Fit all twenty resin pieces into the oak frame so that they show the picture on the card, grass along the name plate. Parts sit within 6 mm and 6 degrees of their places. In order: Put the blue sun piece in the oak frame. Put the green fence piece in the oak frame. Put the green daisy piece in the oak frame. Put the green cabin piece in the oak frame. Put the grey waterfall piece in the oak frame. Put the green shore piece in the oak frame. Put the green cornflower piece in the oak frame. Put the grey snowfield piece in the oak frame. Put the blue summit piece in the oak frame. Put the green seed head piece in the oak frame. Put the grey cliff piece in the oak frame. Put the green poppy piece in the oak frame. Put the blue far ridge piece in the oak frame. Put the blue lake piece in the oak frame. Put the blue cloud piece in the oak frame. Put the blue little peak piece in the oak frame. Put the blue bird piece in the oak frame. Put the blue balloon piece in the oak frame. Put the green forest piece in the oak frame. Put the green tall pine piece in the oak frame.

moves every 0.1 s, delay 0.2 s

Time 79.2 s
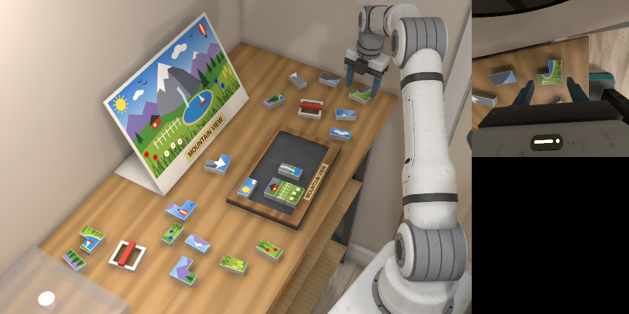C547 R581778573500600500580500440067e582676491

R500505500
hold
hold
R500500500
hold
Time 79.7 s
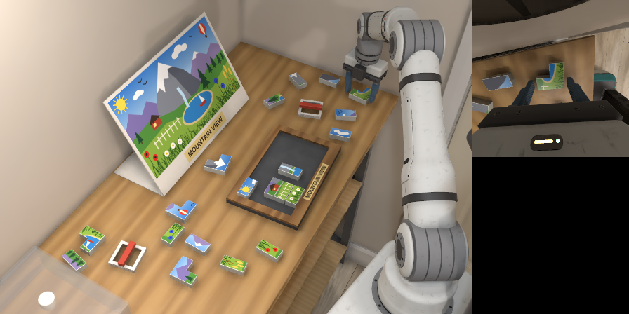C547 R580782573500600500580500440067e582678492

R500500500500500500483
hold
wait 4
R500499500
R500494500
R500487499
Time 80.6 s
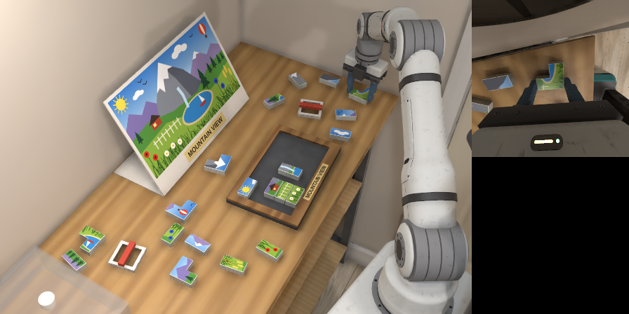C547 R580782573500600500580499440055e582678492

R498475496
R495465491
R490464483500499500500
R485471475500498500500
R479482466500498500500
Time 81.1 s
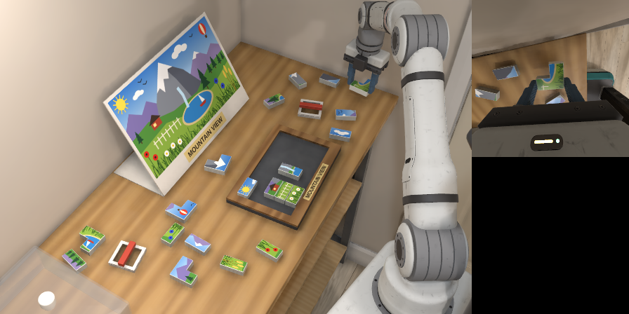C547 R578769569500600500580500440055e581669485

R475491459500497500500
R473497455
R472499453499497500500
R471500452499497501500
R471500452499497501500
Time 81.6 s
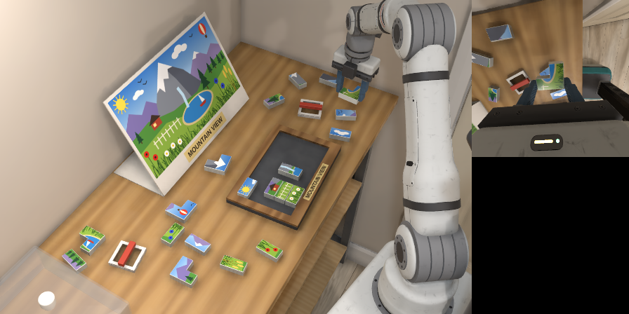C547 R567764551500600501582500443055e577657473

R472500453500498500500
R472500453500497500500
R471500453499497500500
R471500452499497500500
R471500453
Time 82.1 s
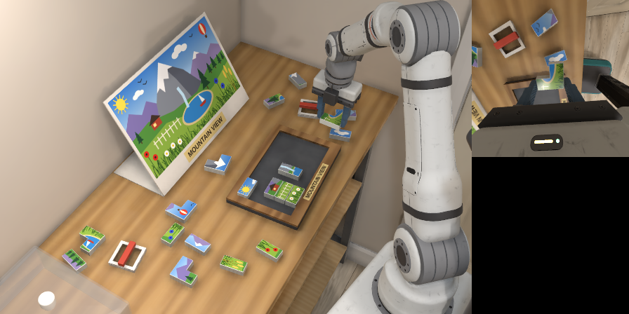C547 R551764524500600500586500448055e570645455

R472499453500498501500
R472500454499497501500
R473502455499497500500
R476507461499497500500
R481513468
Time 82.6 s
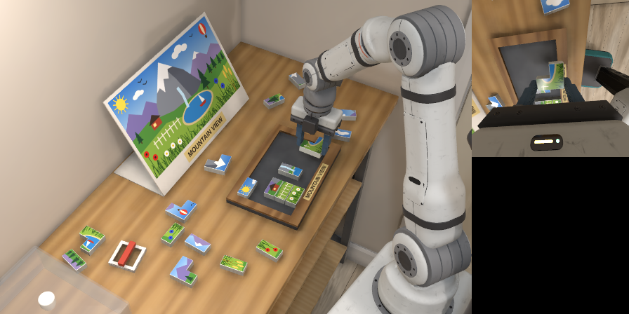C547 R536765500500600500588500452055e566640441

R486517478500499501500
R491517485500499500500
R495513492
R498508498
R500505500
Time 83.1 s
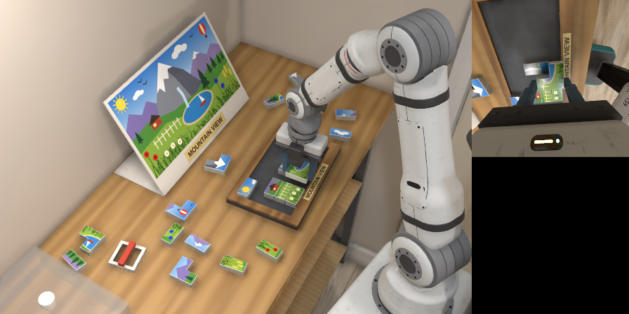C547 R529772489500600500589500455055e562640439

hold
hold
R500500500
hold
hold
hold
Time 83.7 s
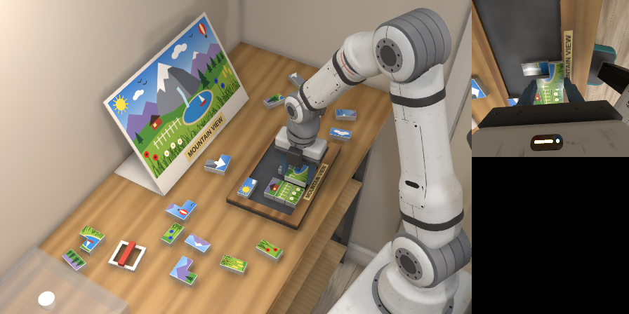C547 R529774488500600500589500455055e561641441

hold
R501500500
R501502500
R501504500
R500505500
R499506500
R498506500
R499505501
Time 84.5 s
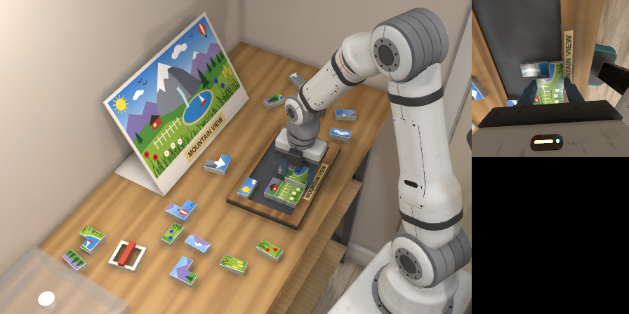C547 R529776488500600500589500455055e560642442

R500505501
R501504500
R500504499
hold
hold
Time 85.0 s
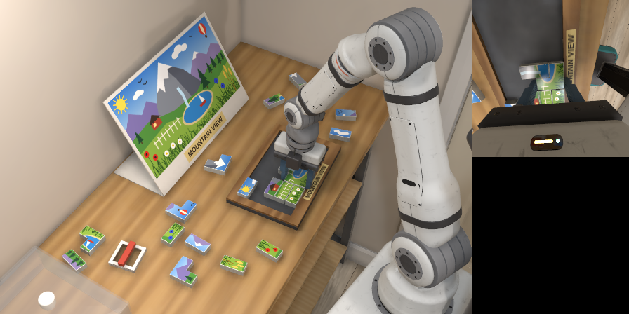C547 R529778489500600500589500455055e559643444

hold
R500500500
hold
hold
hold
R500500500500500500512
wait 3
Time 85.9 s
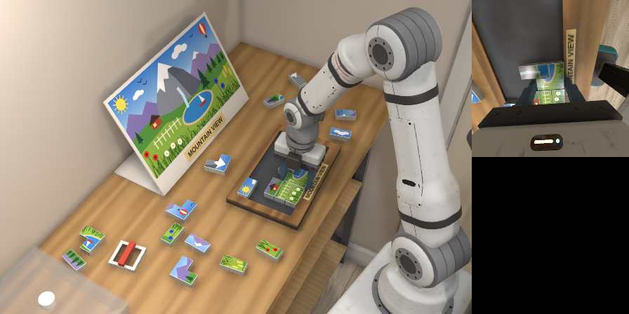C547 R529778489500600500589500455062e559643444

R500498500
R500494500
R500489500
R500488500
R500490500
hold
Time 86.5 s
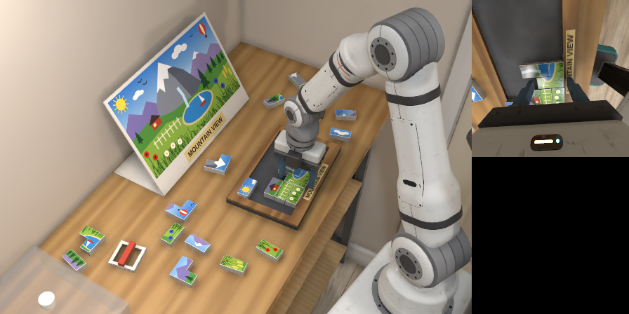C547 R529776489500600500589500455067e560642443

hold
hold
R498494499500500500472
R495488497
R488482494
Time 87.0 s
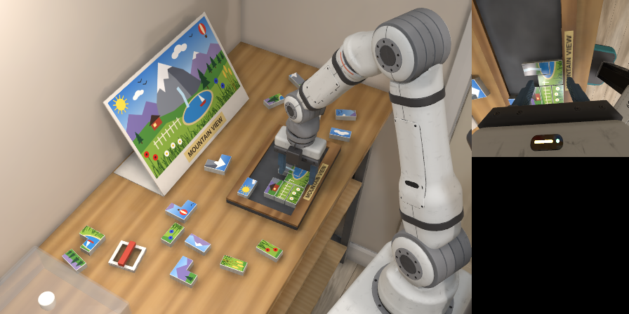C547 R529773489500600500589500455067e561641440

R480481490
R470487486500501500500
R463495482
R457499480500501500500
R453499479500501501500
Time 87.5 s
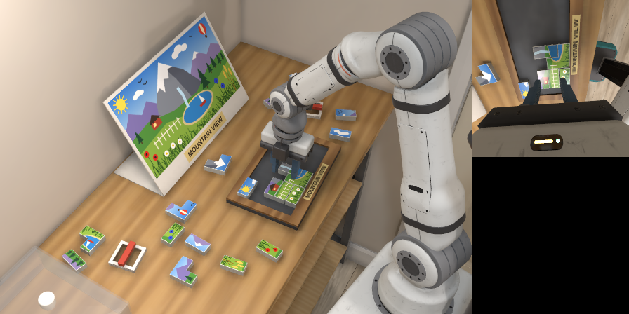C547 R519766484500600500589500454039e561639435

R451499477500501501500
R451500477499501501500
R451501477499501500500
R451500478
R451500477500501501500
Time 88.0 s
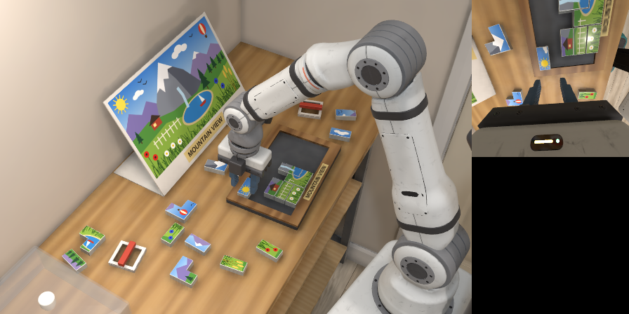C547 R494766472500600500588500452039e550642433

R452500477
R454504478500501501500
R456509480
R462516483499501500500
R470521486499501500500
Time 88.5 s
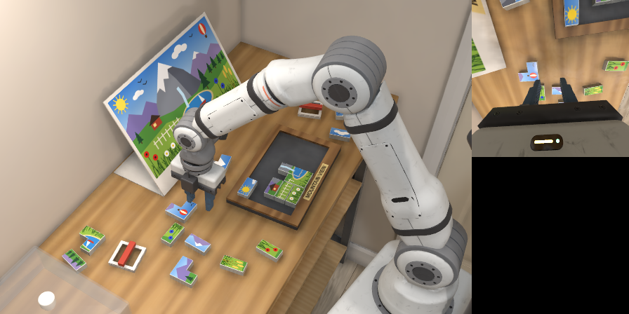C547 R469767461500600501587500451039e536647430

R480519491
R488513495
R495506497
hold
R500500500
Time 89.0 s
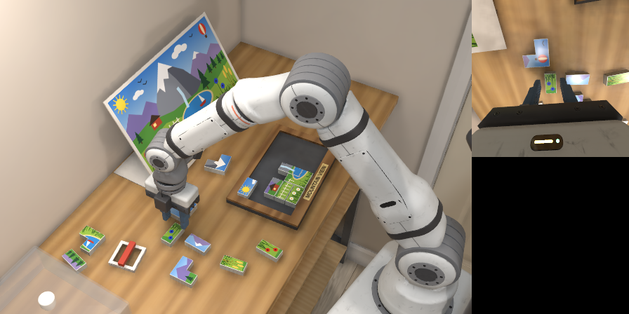C547 R457775455501600500587499450039e524655430

hold
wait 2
R501505500500502500500
R501510500500503500500
R501514500500503500500
R501514500
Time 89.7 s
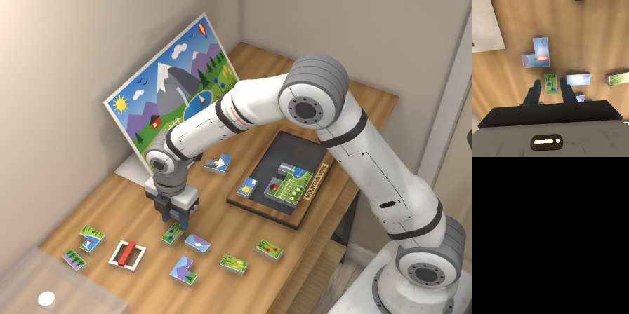C547 R457778455500600500586500448039e523656431

R501511500
R500506500
hold
hold
R500500500
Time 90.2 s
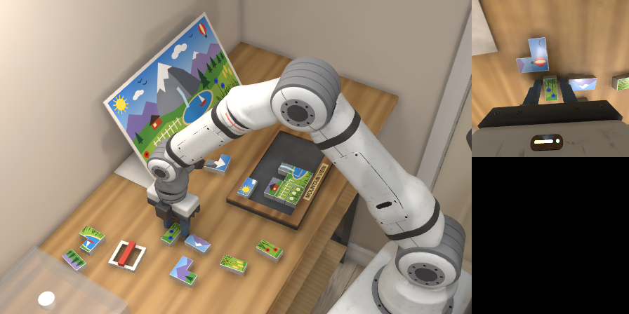C547 R457782455500600500585500447039e521658432

hold
R500500500500500500483
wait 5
R500499500500500500495
R500494500
R501486501
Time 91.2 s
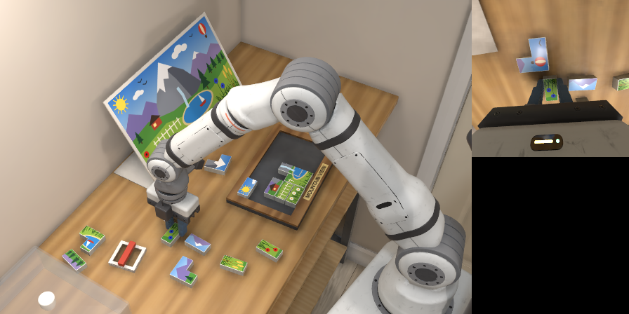C547 R457782455500600500585500447027e520659432

R505473503500502500500
R510464506500505500500
R518464511500509500500
R526471516500514500500
R536483523500518500500
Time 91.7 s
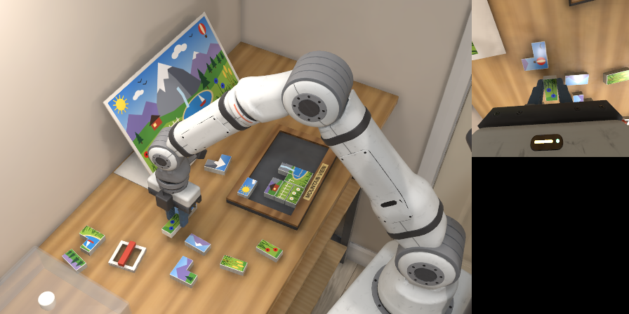C547 R459773456500600500583500444027e526654430

R543493528500521500500
R546498530500522499500
R547499531500523499500
R548500531501523499500
R549500531501522500500
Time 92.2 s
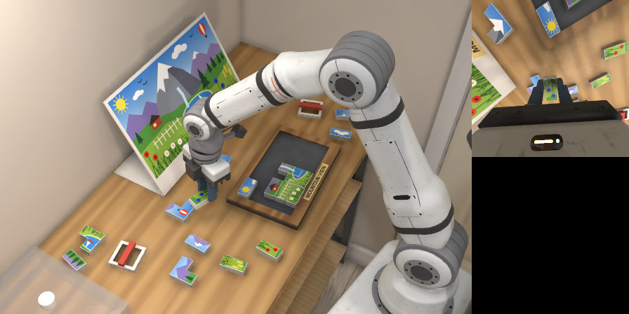C547 R480764470500600499558500418027e543645434

R548500531500522500500
R548500531500523499500
R548500532500523499500
R548500531501523499500
R548500531501522499500
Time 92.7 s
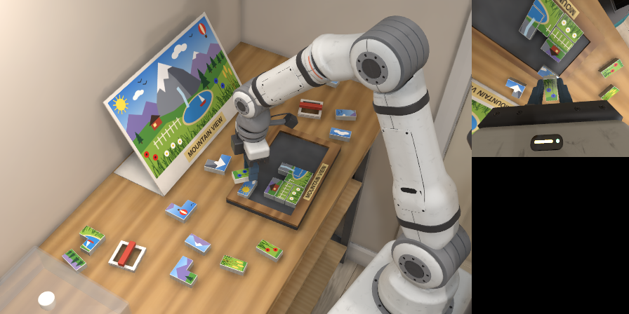C547 R506764486500600500520500402027e555642438

R548500531500522499500
R548500531500523500500
R546501531500523500500
R541506527501520499500
R534512523501517499500
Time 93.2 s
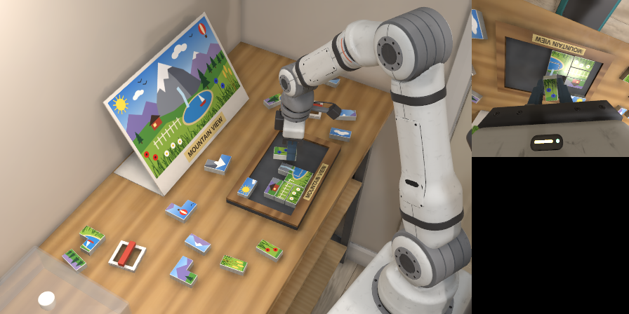C547 R528765501499600500483499402027e563641443

R525517517500513499500
R517519512500509499500
R508515506
R503509502501502500500
R500504500
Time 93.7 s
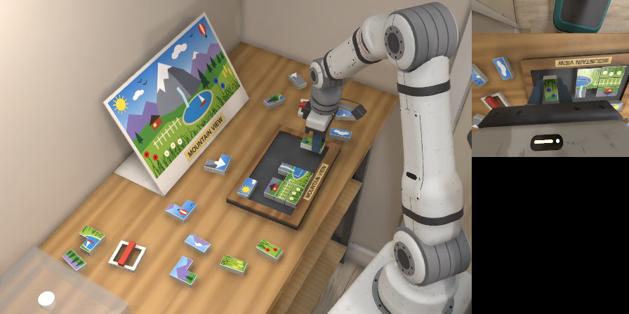C547 R544771511500600500456500410027e567644451

R500503500
hold
hold
hold
hold
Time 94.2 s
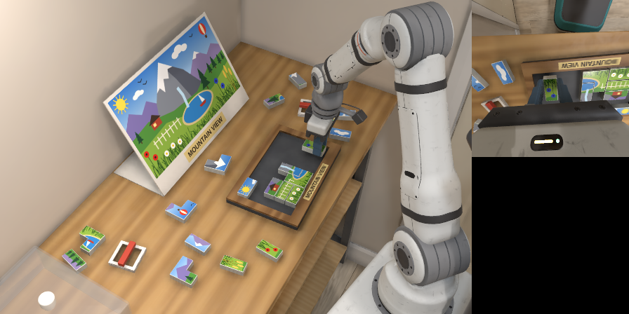C547 R545774512500600500454500411027e567645453

R499501500
R499502499
R499504500
R500505500
R500506500
R500506500
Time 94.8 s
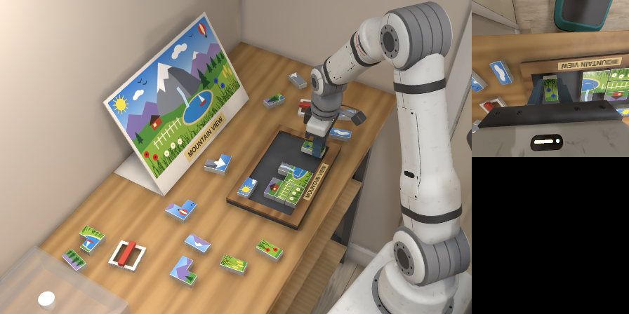C547 R545775512500600500454500411027e566646454

R500506500
R501505500
R501504499
R501503499
hold
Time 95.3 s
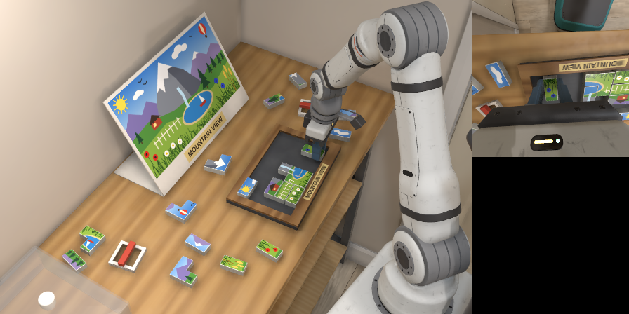C547 R545778512500600500454500411027e565647456

R501501500
hold
hold
R500501500500500500513
hold
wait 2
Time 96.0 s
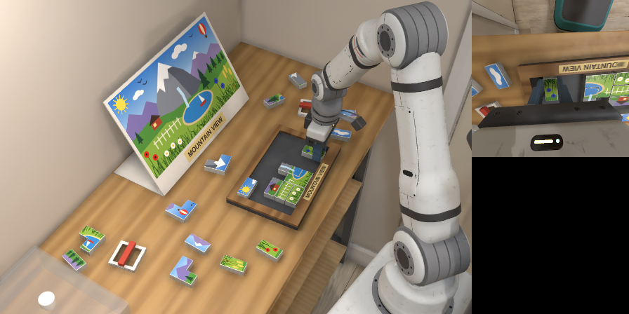C547 R545779512500600500454500411027e566647456

hold
hold
R500496500
R500490501
R499480505500501500500
R499471511500503500500
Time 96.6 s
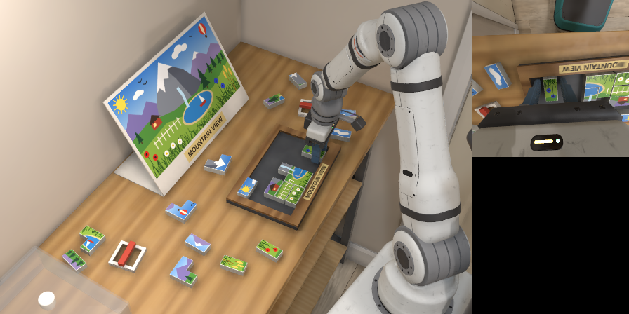C547 R545779512500600500454500411040e566647456

R498471521500505501500
R496479533501507502500
R495490544501508502500
R494496552501509502500
R493499556501510502500
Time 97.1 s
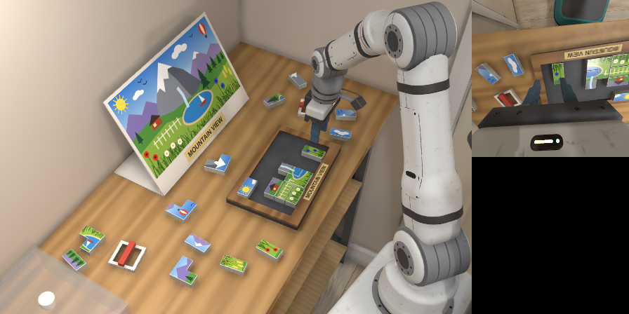C547 R544766523498600501447500415040e567647456

R493500558502511502500
R493500559502511502500
R493500558503511502500
R493500558503511502500
R493500558503511502500
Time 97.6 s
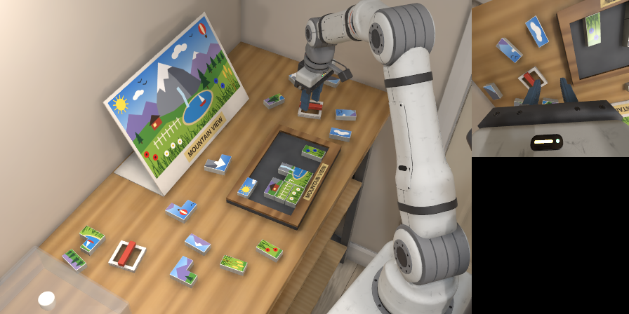C547 R540766552495600504432500426040e565660474

R493501559503511502500
R493504557503510502500
R494510551503509502500
R495519543502509501500
R496521533502507501500
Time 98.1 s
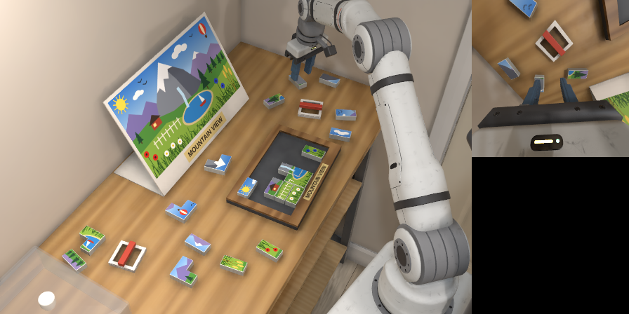C547 R537767582493599509420500441040e562682492

R497518522502504501500
R499510511
R500504504501501500500
hold
R500500500
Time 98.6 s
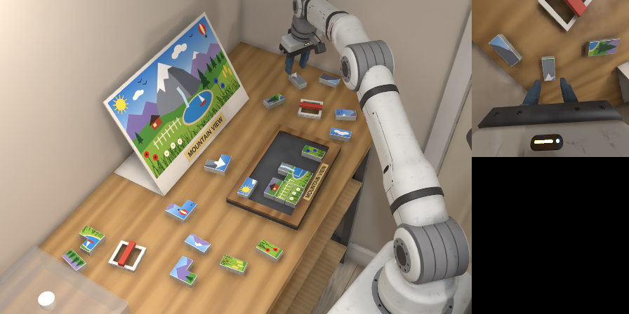C547 R535775594493599512415500448040e561697499

hold
hold
R500505500500501500500
R501511500
R501516500500501500500
R500516500
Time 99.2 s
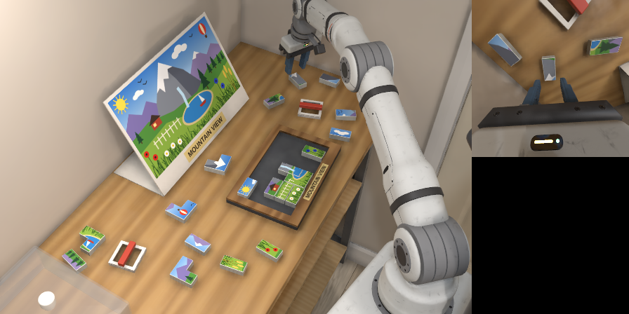C547 R535776594493599512414500449040e561697499

R500511500
R500506500
hold
hold
R500500499
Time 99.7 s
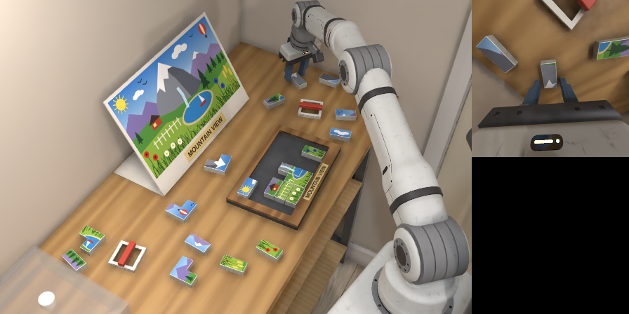C547 R535782595493599512414500449040e561700500

hold
hold
R500499500500500500482
hold
hold
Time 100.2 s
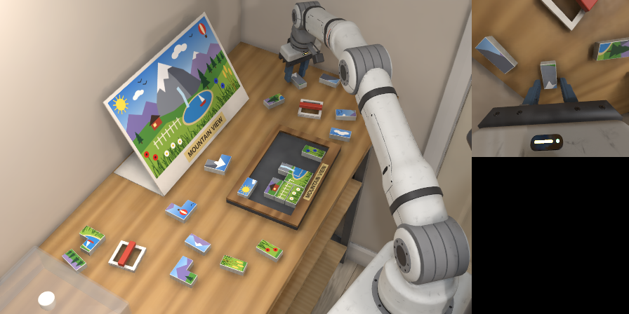C547 R535783594493599512414500449040e561700500

hold
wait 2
R500499500
R500494500
R500487499
R499474496
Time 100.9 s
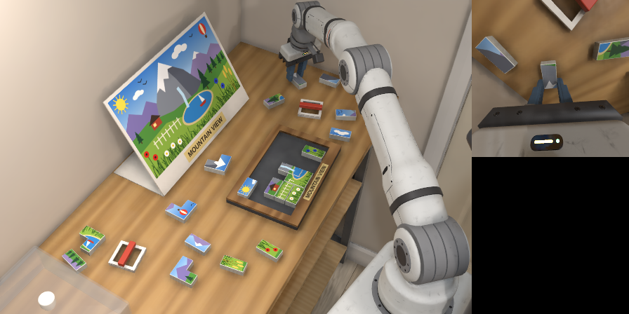C547 R535782594493599512414500449027e561699500

R498465490500499500500
R496464480500496500500
R494470471500494500500
R491481461499493500500
R489491453499492500500
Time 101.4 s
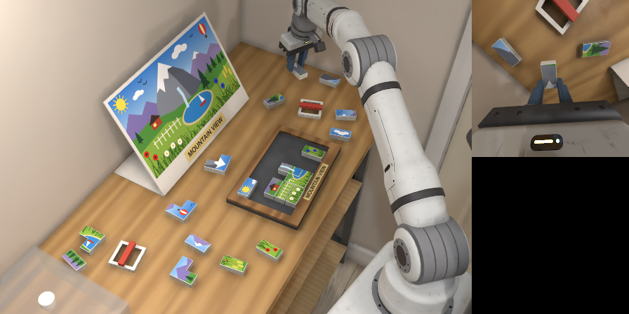C547 R534768589493599512416500446027e561684493

R488498447499492500500
R488499445500491500500
R487499445500491500500
R488500445499491500500
R488500445499491500500
